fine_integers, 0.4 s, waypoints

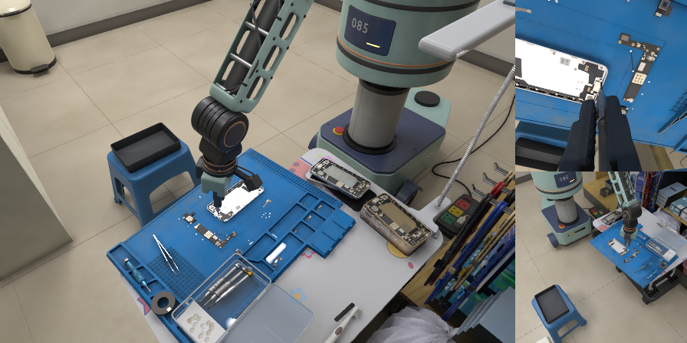R 705 82 479, 6 -8 -99, 80 60 0, 10. Camera 945 521 1083, -44 -55 -71, -77 63 -1
70496,8177,47866,13615,27299,-758,971

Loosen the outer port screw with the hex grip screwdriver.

70245,8053,47618,5192,30001,-222,0
